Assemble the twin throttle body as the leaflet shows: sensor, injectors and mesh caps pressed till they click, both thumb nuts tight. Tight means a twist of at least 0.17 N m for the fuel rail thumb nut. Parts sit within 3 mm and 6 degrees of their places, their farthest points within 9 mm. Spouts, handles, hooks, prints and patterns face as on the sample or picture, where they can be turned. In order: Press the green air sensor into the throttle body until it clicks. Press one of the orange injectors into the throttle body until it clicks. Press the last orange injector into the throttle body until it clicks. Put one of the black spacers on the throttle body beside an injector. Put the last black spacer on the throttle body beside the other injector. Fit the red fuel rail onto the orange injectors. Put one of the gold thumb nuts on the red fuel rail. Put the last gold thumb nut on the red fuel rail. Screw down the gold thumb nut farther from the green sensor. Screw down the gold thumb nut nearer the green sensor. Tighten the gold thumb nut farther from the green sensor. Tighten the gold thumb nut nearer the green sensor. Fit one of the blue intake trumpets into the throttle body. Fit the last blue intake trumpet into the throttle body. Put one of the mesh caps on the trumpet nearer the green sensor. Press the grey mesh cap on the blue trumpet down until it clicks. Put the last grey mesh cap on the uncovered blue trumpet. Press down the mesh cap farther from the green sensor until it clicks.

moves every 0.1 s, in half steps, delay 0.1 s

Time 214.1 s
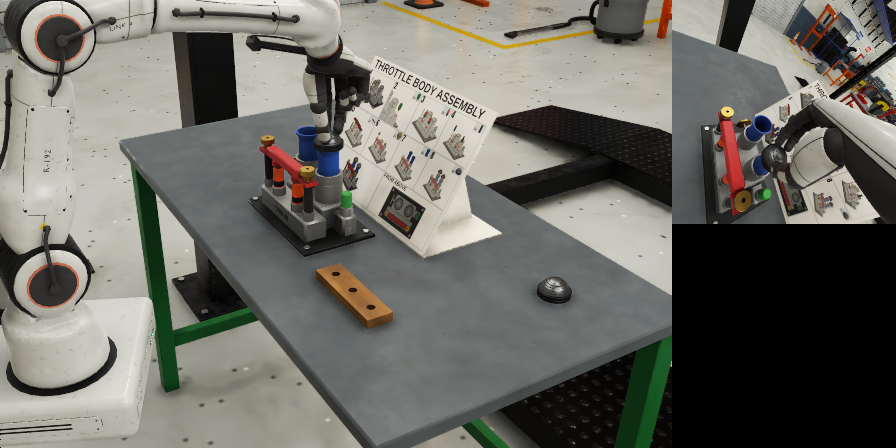C528 R497631606503600504525495597030t521541676i533592678m509593678r486557594l469555585e406558514

R500530500
R500534500t500502500
R500538500t500501500i500498499
R500542500t501504500i500496499m500497499r500500498l501500498
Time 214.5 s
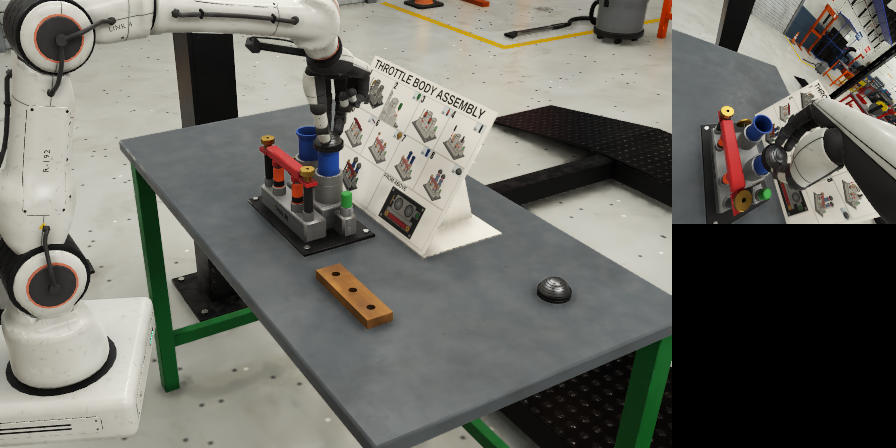C528 R497631606503600504525495597032t521540676i534592678m509593678r486557594l469555585e406558514

R500546500t501506499m500496498r500500496l501501496
R500548500r500500496
R502500500r500501496l500501497
hold
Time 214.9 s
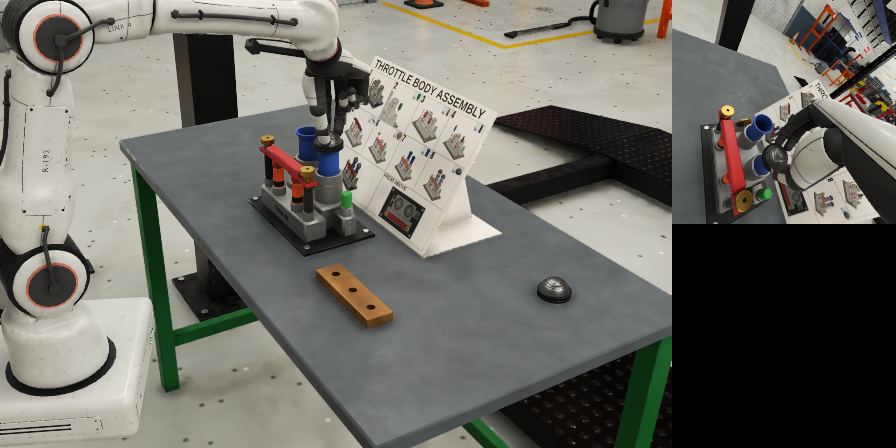C528 R497631606503600503525496597032t521539676i534592678m509593678r486557590l470556581e406558514

Rm500497499
R498506498m500498500
hold
hold
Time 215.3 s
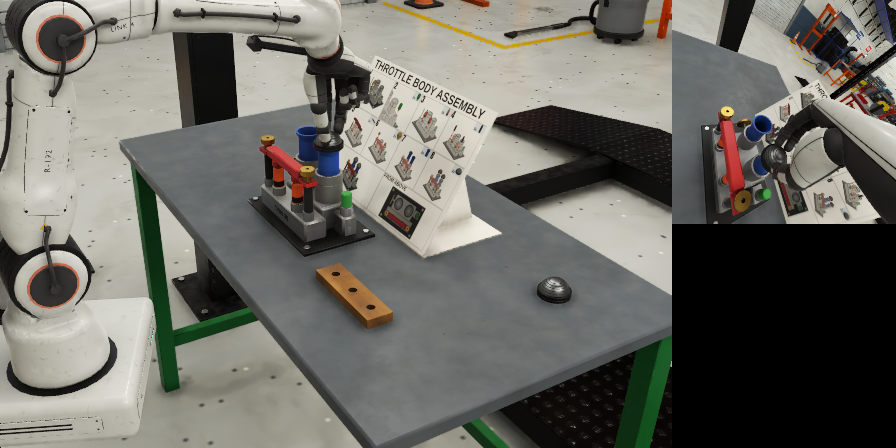C528 R497631606503600504525496597030t521539676i534590678m509592677r486558589l469557580e406558514

R498504500t500504500i500499500m500499500
R498498500t500501500
R498484498t500499500i500501500m500501500
R503468494t500498500i500502500m500502500
R518454474500506500500t500496500i500506500m500505500r500500501l500500501
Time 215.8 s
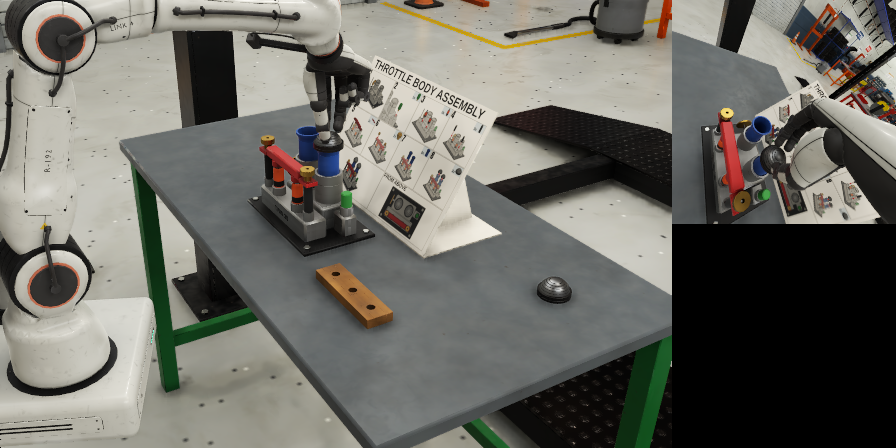C528 R497629606503600504525496597031t521539676i534590678m509592678r486558589l469557580e406558514

R536454451500514500500t501490500i500512500m500510500r500500503l500500502
R553472431502520502500t501486500i500516500m500514500
R562496425502522502500t501485500i500516500m500515500r500500503l500500502
R571512424500522500500t500491500r500499502
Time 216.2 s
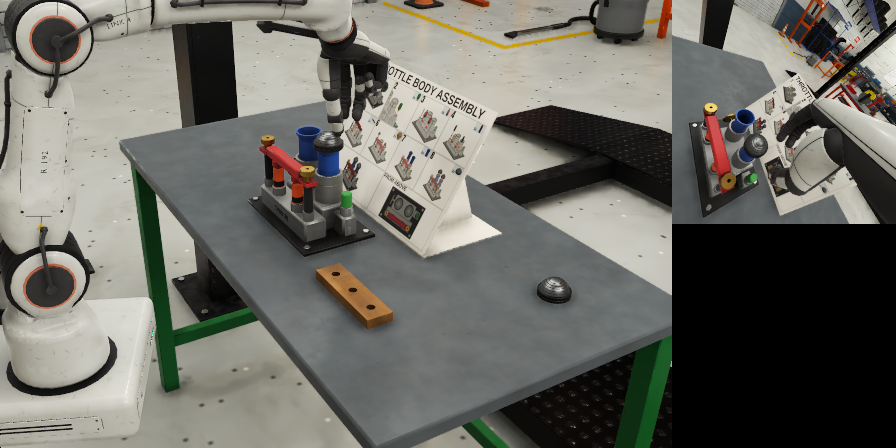C528 R507621595502600505536495593056t521527676i534605678m509605678r486558591l469557582e406558513

R572516426498524500500r500499502l501499502
R574518429498524500500
R578520429498524500500
R580522431498524500500
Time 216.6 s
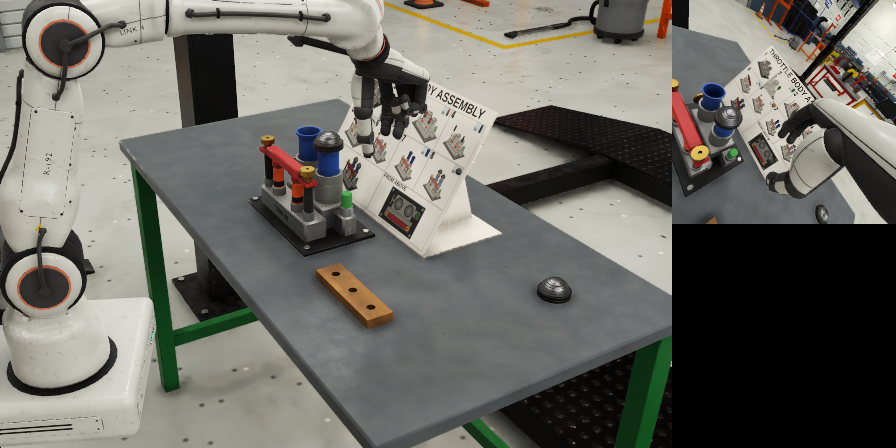C528 R523625579502600504552496585070t521521676i534612678m509612678r486557594l470556584e410559512

R579524435498524498500
R583524438498524498500
R584524440500524498500
R586526445500524498500
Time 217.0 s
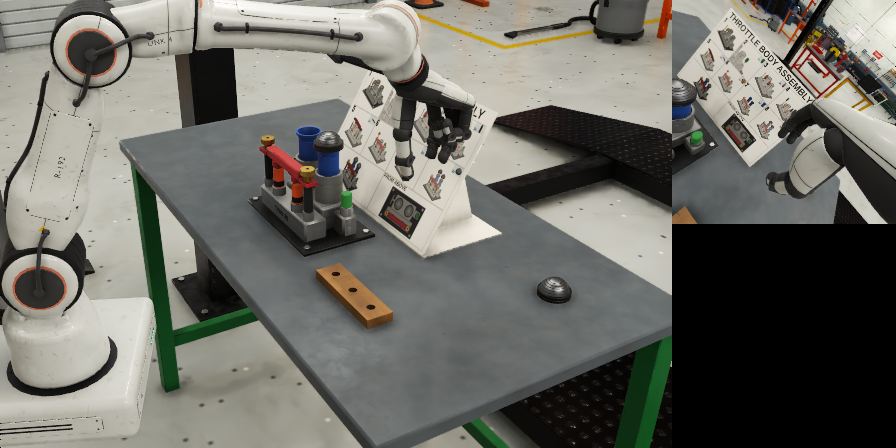C528 R544631564502600503568496573070t521521676i534612678m509612678r486557594l470556584e423563512

R585526448498524498500
R589526451498524498500
R590528453498524498500
R588530457500524498500
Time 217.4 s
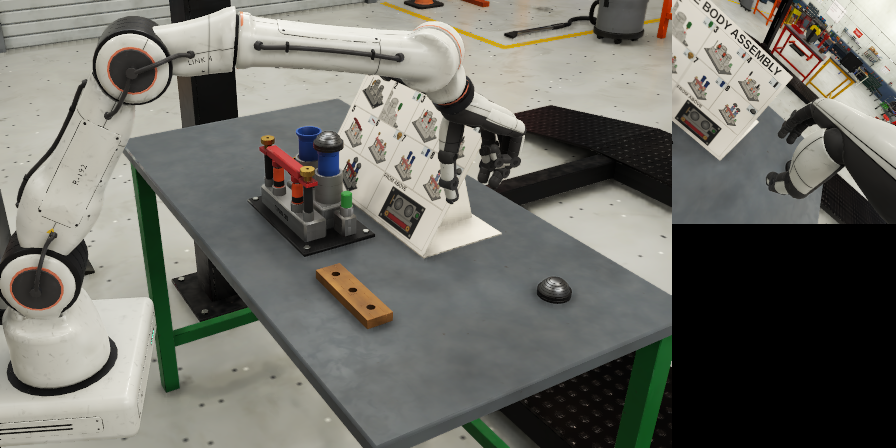C528 R561637554502600503579497561070t521521676i534612678m509612678r486557594l470556584e433568511

R589532461500522498500
R593538464498522498500
R588542469499522496500
R583550473501522496500
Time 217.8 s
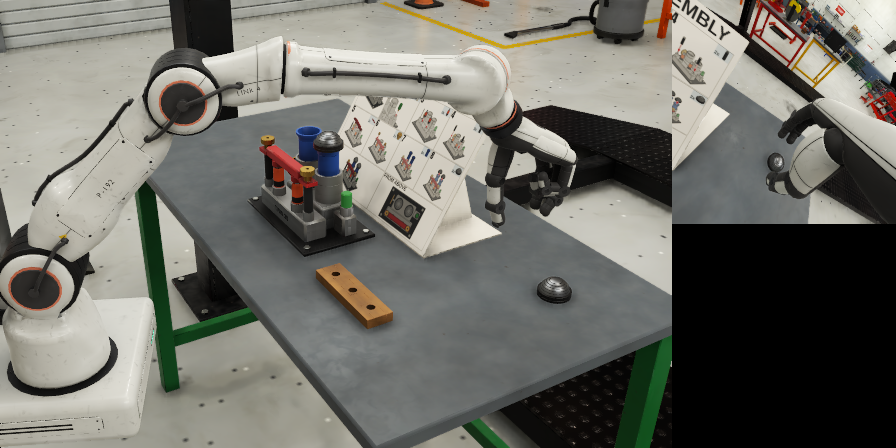C528 R581645546501600502588498547070t521521676i534612678m509612678r486557594l470556584e449579511

R577562476501518496500
R555574484499512496500
R531578493499508496500
R514562500
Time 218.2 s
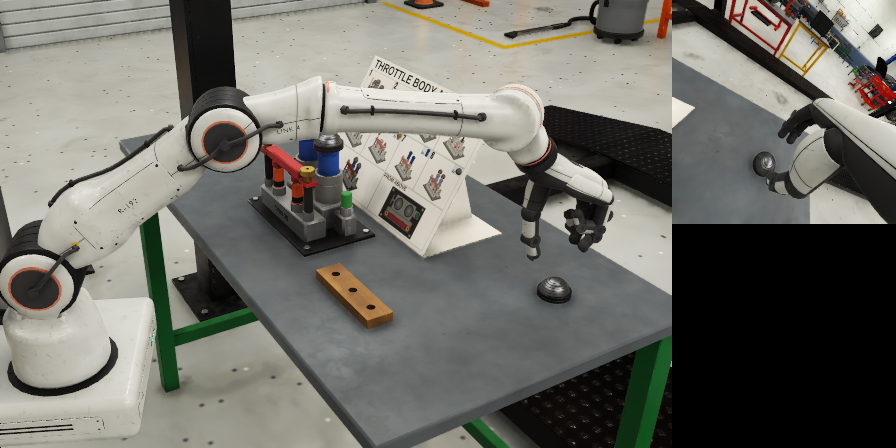C528 R596659541501600502593498536070t521521676i534612678m509612678r486557594l470556584e462593512

R504542503
R498518502
R498504502
hold
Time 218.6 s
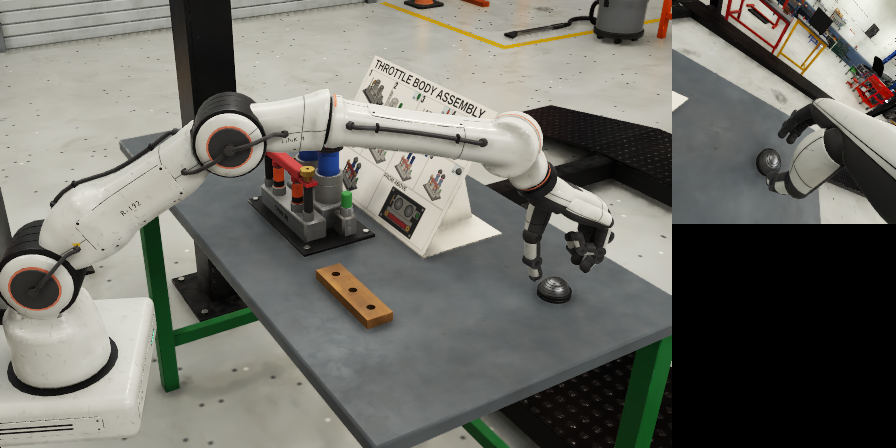C528 R597667541503600502593497535070t521521676i534612678m509612678r486557594l470556584e463595512

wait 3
R498498500
hold
hold
R496508499
R494520497
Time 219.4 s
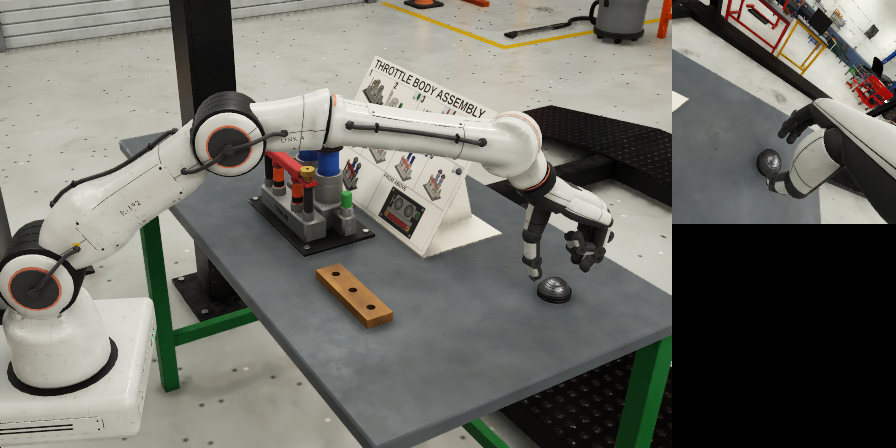C528 R597667541503600502593497535070t521521676i534612678m509612678r486557594l470556584e463594512

R496536497
R498544498
R498536500
R496520499
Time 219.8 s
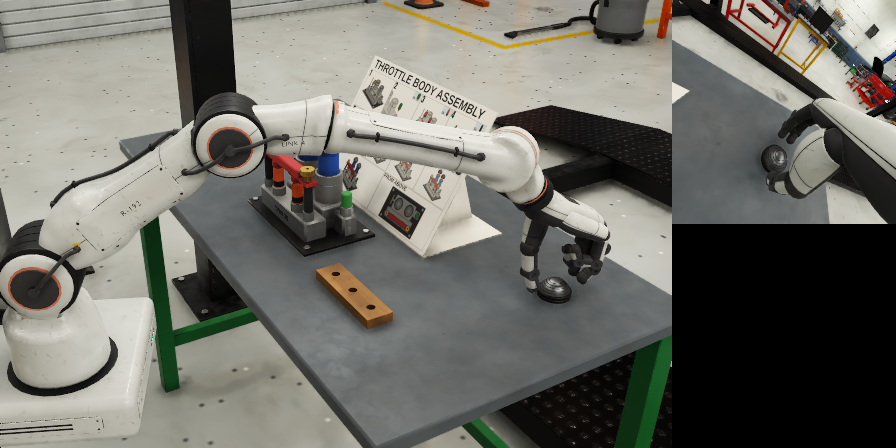C528 R596676541503600502593497535070t521521676i534612678m509612678r486557594l470556584e464596512

R498506500
hold
hold
Rt500504500i500497500m500497500
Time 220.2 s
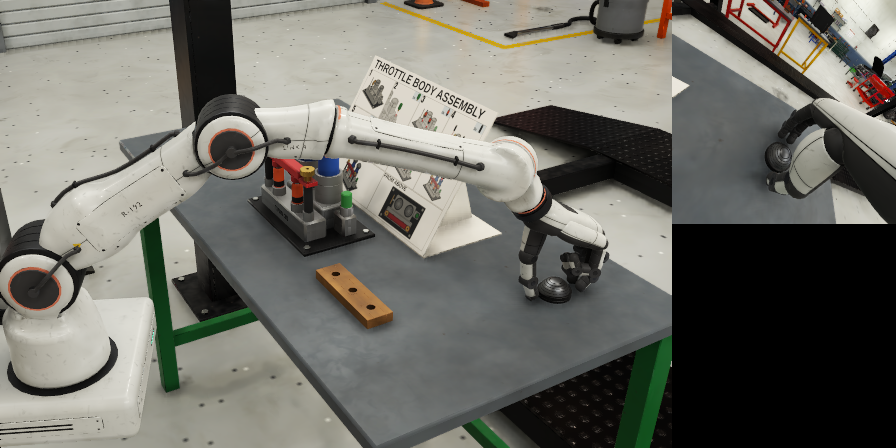C528 R596678541503600502593497535070t521521676i534612678m509612678r486557594l470556584e464596512

Rt500506500i500495500m500495500
hold
Rt500505500i500495500m500495500
Rt500504500i500495500m500495500
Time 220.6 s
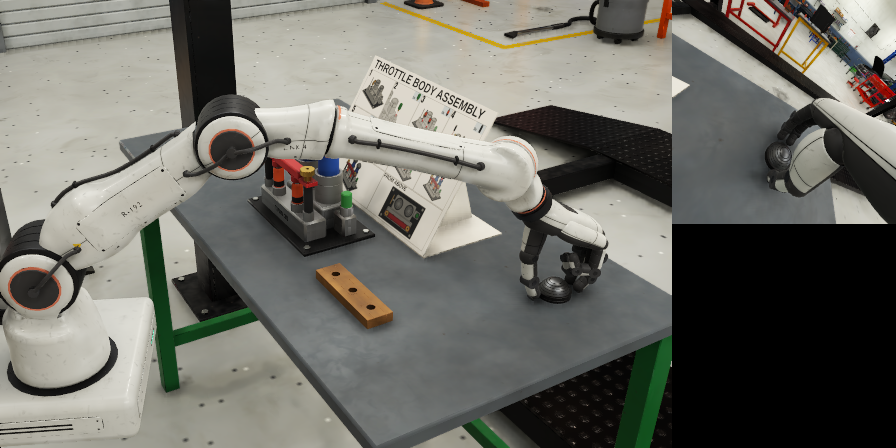C528 R596678541503600502593497535061t521525676i534608678m509607678r486557594l470556584e464596512

Ri500495500m500495500
Rt500504500i500495500m500495500
Rt500504500i500495500m500495500
Rt500499500i500495500m500501500
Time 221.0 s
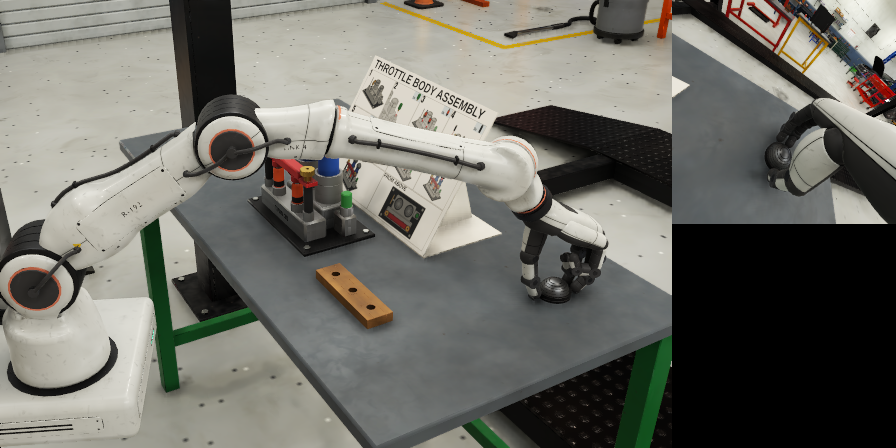C528 R596677541503600502593497535054t521526677i534602678m509602678r486557594l470556584e464596512

Rt500503500i499499500m500499500
Rt500507499i499499499m500498499r500501497l500500497
Rt501508499m500497499r500500496l501500496
Rt501508499i500497499m500497499r500500496l501501496
Rr500500496l501501496
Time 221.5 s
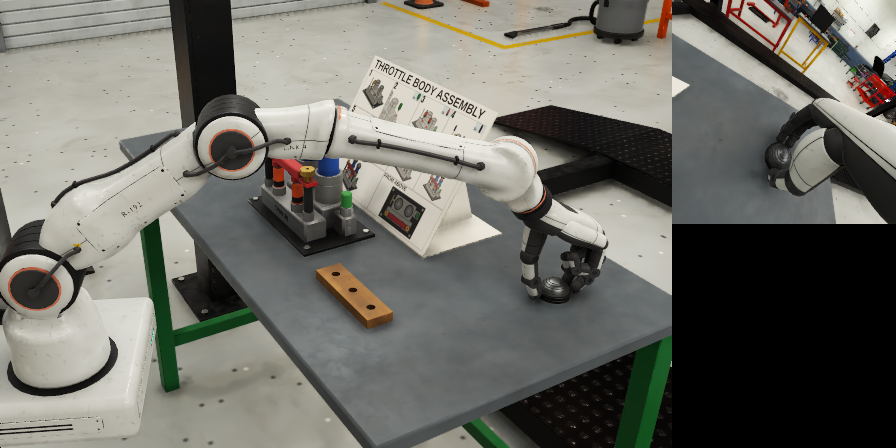C528 R596678541503600502593497535053t521527677i533601678m509601678r486557591l470556582e464596512

Rr500500496
Rr500501496l500501497
Rt500507499r500501496l500501497
R498496500
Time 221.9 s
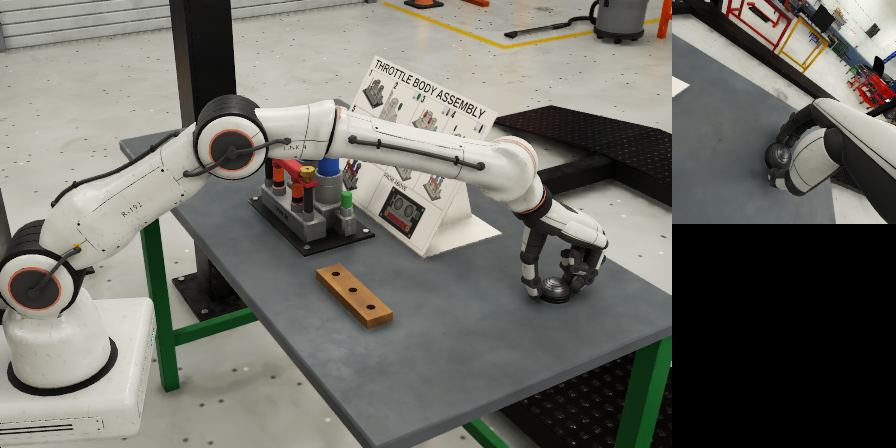C528 R596678541503600502593497535053t521527677i534601678m509601678r486557586l470557577e464596512

R498480500r499501497l500501498
R498458500
R496426499
R490406500m500496499r500502499
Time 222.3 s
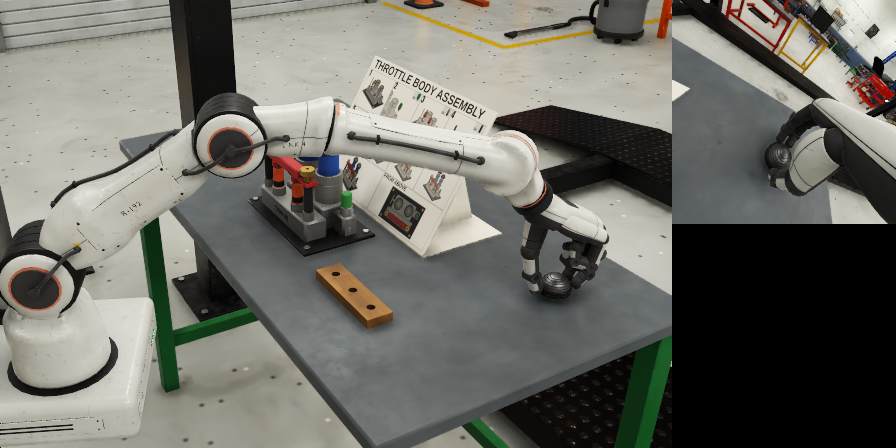C528 R596674541503600502593497535052t521528676i534601678m509601678r486559583l469558575e463595512

R477396506
R461402514
R442412523
R425424529
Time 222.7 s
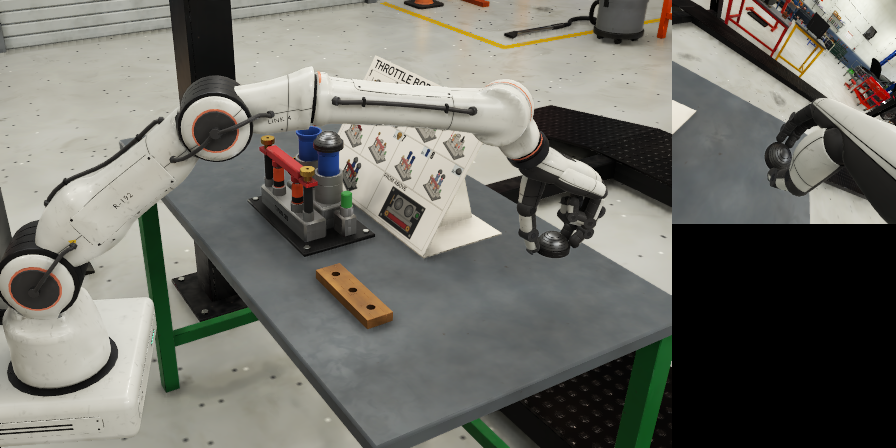C528 R592653543504600502593496535052t521528676i534601678m509601678r486560582l469558574e457587512

R415438537
R408446542
R408456546
R408462546
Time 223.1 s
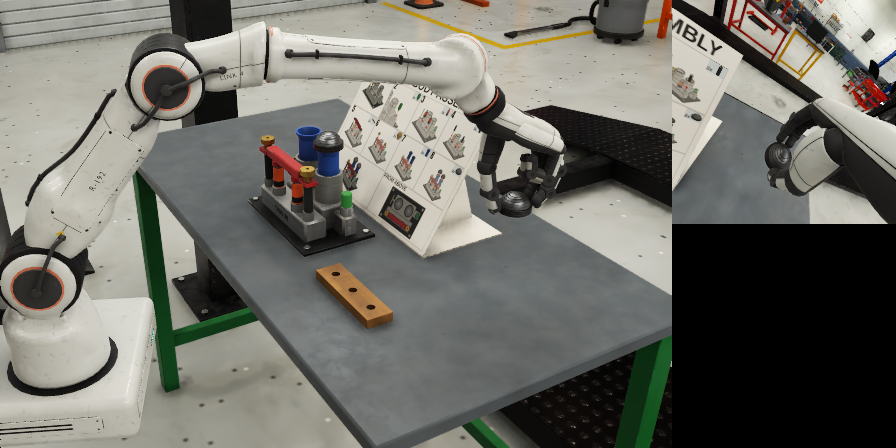C528 R572637552504600502593495535052t521528676i534601678m509601678r486560582l469558574e436570514

R407466550
R407466554
R408470557
R410472561
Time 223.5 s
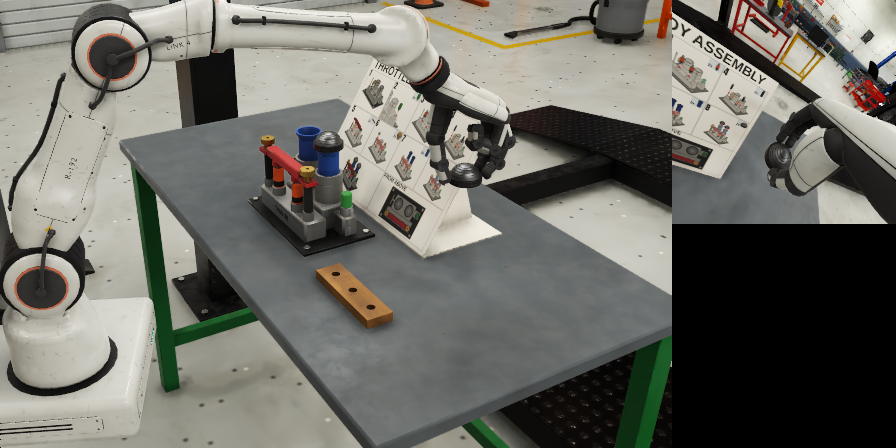C528 R552630563504600502593495535052t521528676i534601678m509601678r486560582l469558574e419562514

R409474563
R411474563
R413476565
R417478568500500502500
